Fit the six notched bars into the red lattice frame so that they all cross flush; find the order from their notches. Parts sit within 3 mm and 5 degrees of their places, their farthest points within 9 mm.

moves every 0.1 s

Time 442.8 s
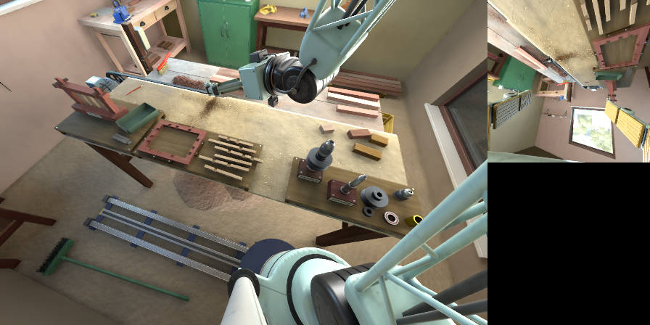C559 R489585394443544569423499437176e547440286

hold
R501500500
B500500501
R502500501 B500500502
R503500502500501500500 B500499503
R504500502 B500499504
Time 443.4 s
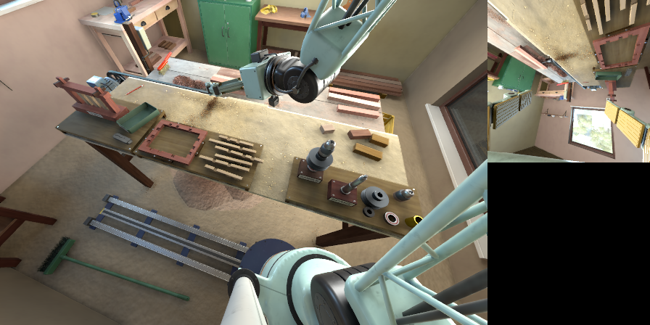C559 R490585394443544569422499437176e547440286

R504500502500501500500 B500499505
R505500503500501500500 B500499506
R506500504500502500500 B500498506
R508500504 B500498507
R508500504500502500500 B500498508
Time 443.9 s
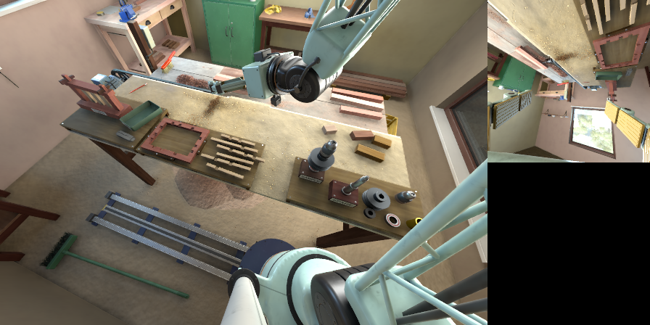C559 R493585396444544570421499439176e548440286

R509500505500502500500 B500498510
R510499505500502500500 B500497511
R511500506500502500500 B500497511
R512500506500503500500 B500497512
R512500506500503500500 B500497513
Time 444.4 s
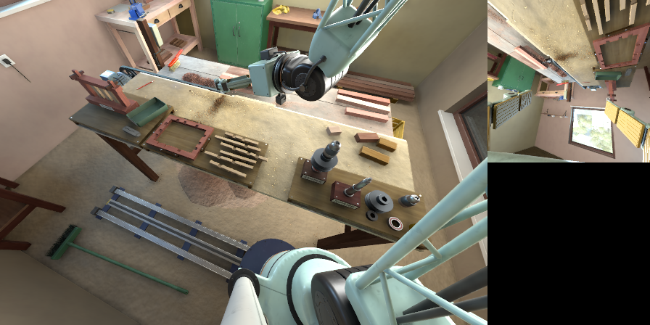C559 R498585399447544572419498442176e550441287

R513500506500503500500 B499497514
R515500507500503500500 B499496514
R515500507500503499500 B500496515
R517500508500504499500 B500496516
R516500507500504500500 B500496517
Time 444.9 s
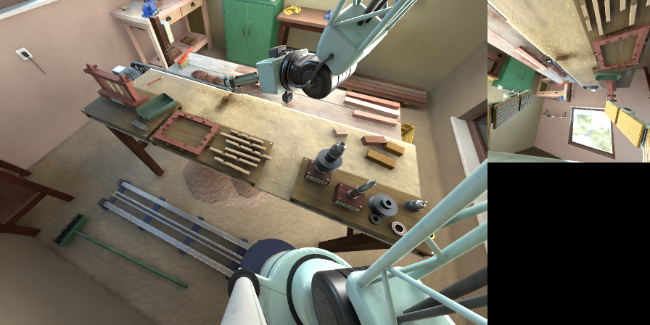C559 R506585402451545575416498446176e552441287

R518500507500504500500 B500496518
R520500508500504500500 B499496518
R519499507501504500500 B499496519
R520500507501504500500 B499495520
R522501509500505500500 B499495520
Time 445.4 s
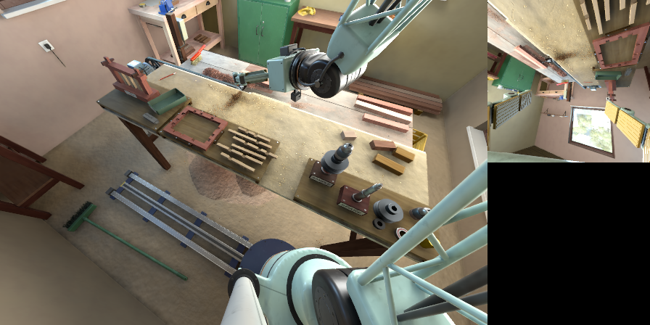C559 R516585406456544578413498452176e555441288

R522499507500505500500 B499495521
R523500508500505499500 B499495521
R523501508500505499500 B499495522
R524500507500505500500 B499495523
R525500507500505500500 B499495523
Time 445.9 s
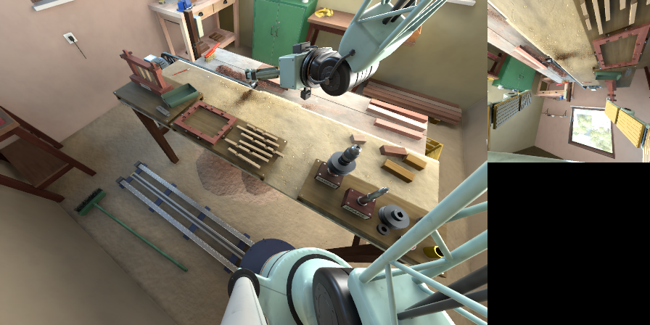C559 R528585410462544581409498459176e559441289

R526500506500505500500 B498495523
R526500506500505500500 B498494524
R527500506500505499500 B499494525
R528501507500506499500 B498494525
R528500506500506500500 B498495525
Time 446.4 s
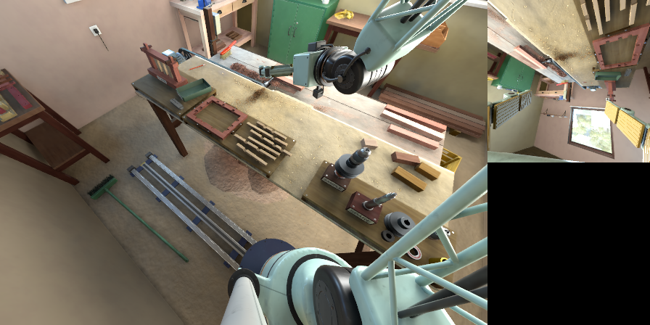C559 R542585413469544584406499466176e563442290

R528499505500506500500 B498495525
R530500506500506500500 B498495525
R528499504500505500500 B498495526
R531500504500506500500 B498495526
R531500504500506499500 B497495526
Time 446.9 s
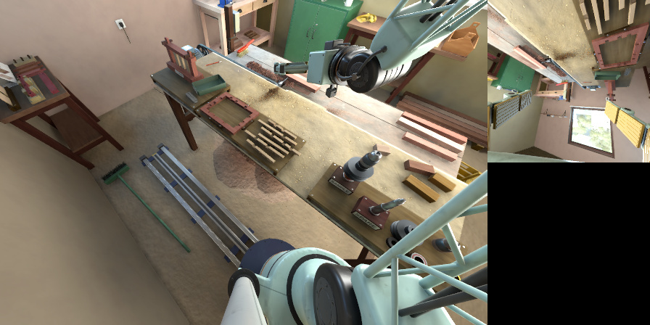C559 R557585416477544587403498475176e567442290

R530500502500506499500 B497494527
R531500502500506500500 B498494527
R532501502500506500500 B498495526
R531500501500505499500 B497496526
R531499500500506499500 B497495527
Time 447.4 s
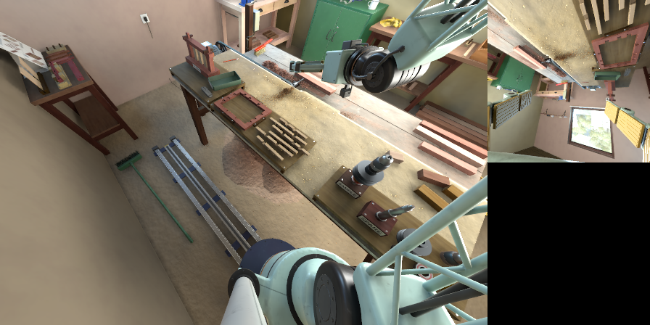C559 R573585417485544588401498484176e572442290

R531499500500506500500 B497495527
R532500500500506500500 B497496526
R531500499500506500500 B497496526
R532500499500506500500 B497495526
R531499498500506499500 B497496526
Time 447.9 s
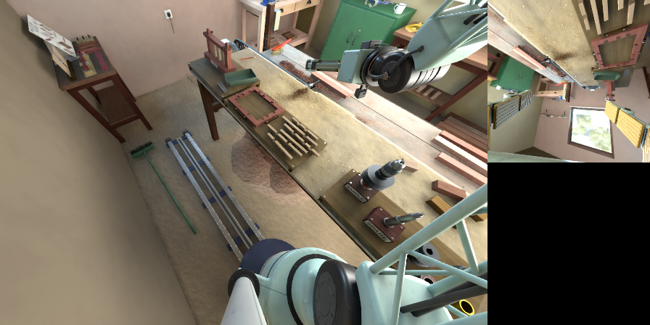C559 R589585417494545589400498494176e577443289

R532499496500506499500 B497496526
R530500497500506500500 B497496525
R531501496500506500500 B497496525
R529500495500505499500 B497497525
R530500496500505499500 B497497525
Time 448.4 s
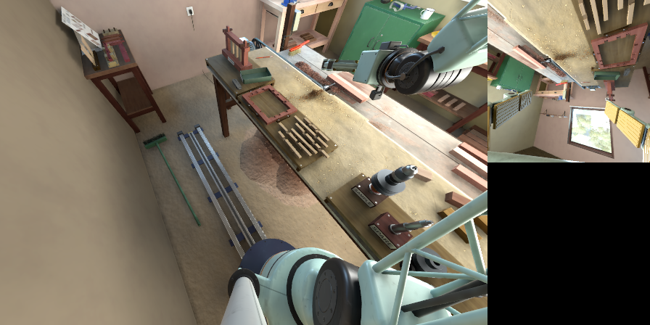C559 R606585415502545590400498503176e582443288

R529500495500505500500 B497497524
R529500494500506500500 B497497523
R528500494500505500500 B498497523
R528500493500505499500 B498497523
R528501493500505500500 B497498522
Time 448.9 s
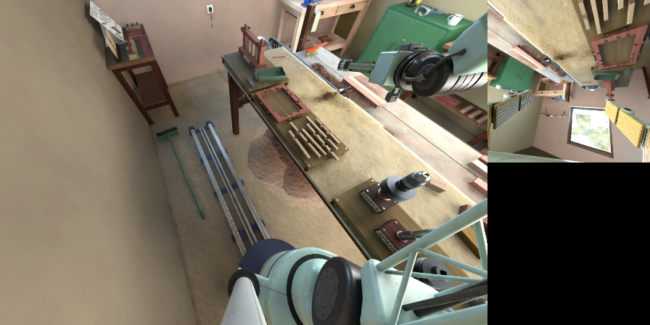C559 R620585412509544589401498511176e586443287

R525499493500505500500 B497498522
R526500493500505500500 B498497521
R525500493500505499500 B498497521
R524500492500505499500 B497498520
R522499492500504500500 B497498519
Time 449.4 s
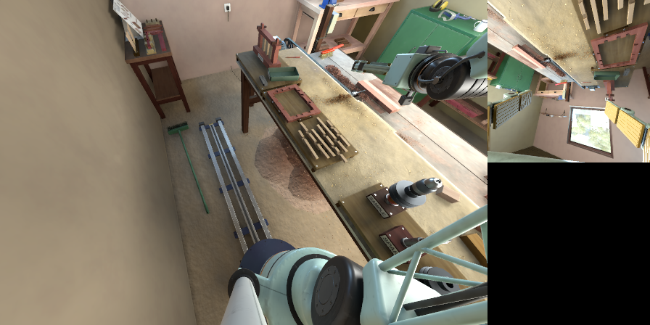C559 R634584408516544588402499519176e590444286

R523500492500504500500 B498498518
R522501492500504500500 B498499518
R520500493500504500500 B498499518
R520500492500504500500 B498498517
R519500492500504500500 B498498515
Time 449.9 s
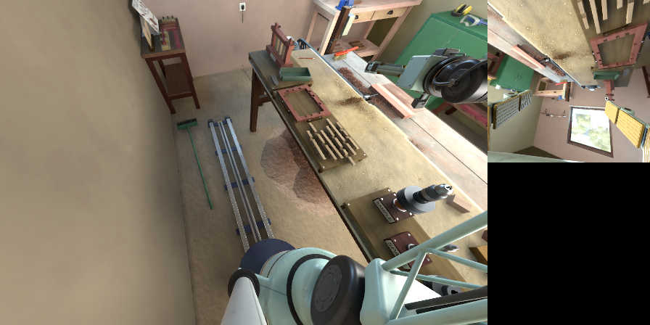C559 R645585404522544587403498525176e594444284

R516500492500503499500 B498499514
R516500493500503499500 B499499514
R516500494500503500500 B499499514
R515500494500503500500 B499500513
R513499493499503500500 B499500511
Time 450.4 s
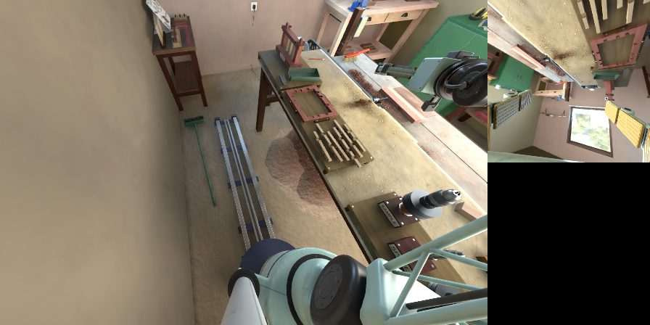C559 R653584401526544586405498530176e597444283

R512500494 B499499510
R511500494500502500500 B499499510
R510500494 B499499509
R509500496500502500500 B499499508
R509500496500502500500 B499500507
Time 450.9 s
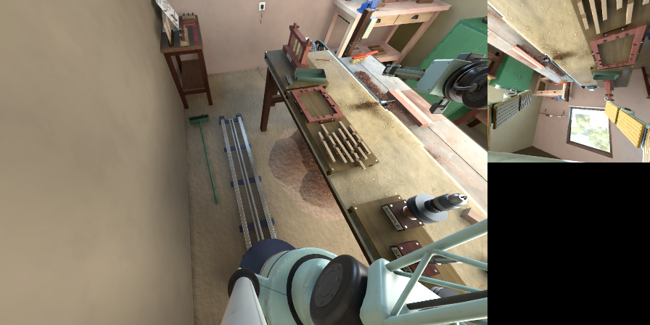C559 R659585398529544585406498533176e598444281

R506500497 B499500506
R505500497500501499500 B500500505
R506501497 B500500504
R503500498500501500500 B500500503
R503500499 B499499502
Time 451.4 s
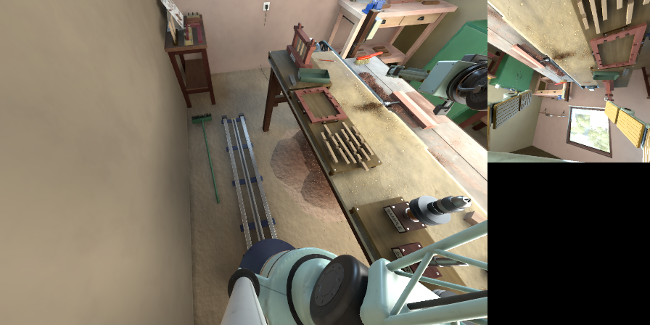C559 R662585396531544584406499535176e599444281

R502500499
hold
hold
hold
hold
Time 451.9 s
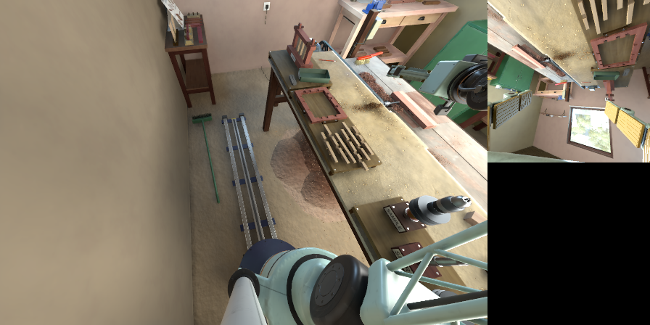C559 R662585396531544584406499535176e599444281

R498504498499499500460
R496508496497497501460
R493516492494495502460
R491523489490492503500
R487530486487490504460
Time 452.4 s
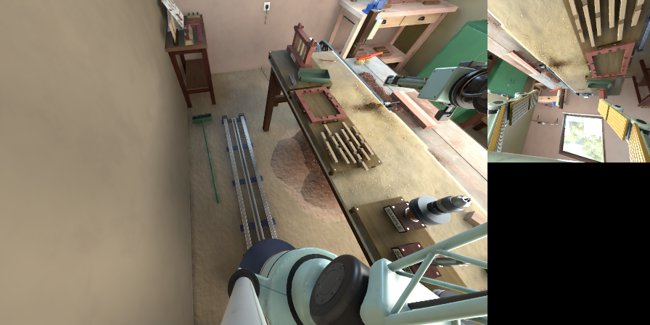C559 R659592393522553582404499527143e601444280

R485533484485488504460
R484535482485487503460
R484536482484487503460
R484537482484488502460
R485537482483488501460
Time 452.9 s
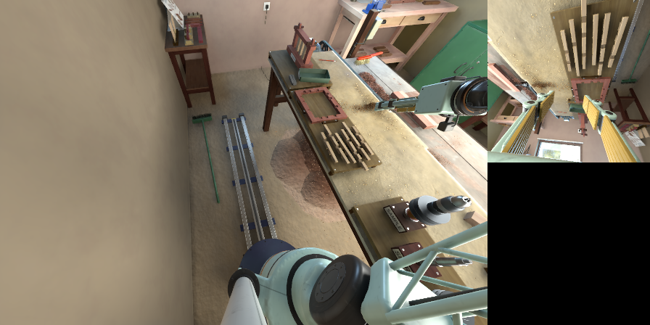C559 R651611383504573568400500506071e606447282

R484539482483488500460
R485541483484488500460
R486545485486490500500
R489546487488491499500
R490546490491493499500
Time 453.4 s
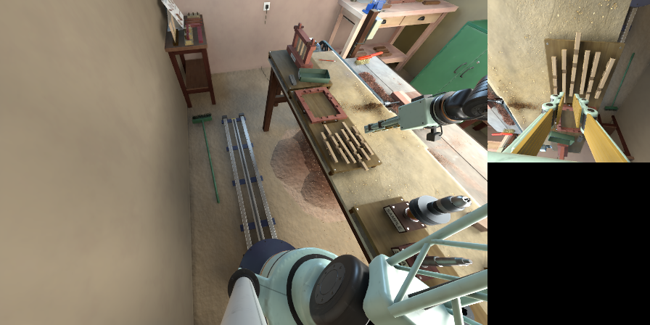C559 R644633375494587549401500486024e613453293

R493542493493495499500
R496533496
R498523498498499500500
R499514498
R500508500
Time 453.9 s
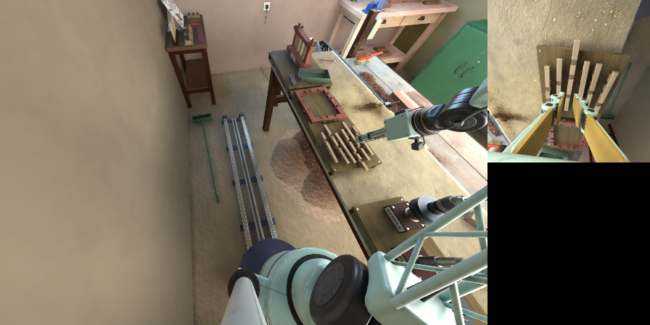C559 R643646374492589544401500483024e620461303

R500503500
R500501500
hold
hold
R500502500
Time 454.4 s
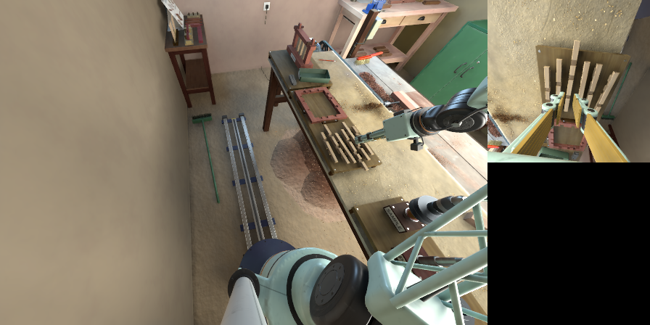C559 R643647374492589544401500483024e620462304

R500505500
R500510500
R500512500499500500500
R499514501
R499515501
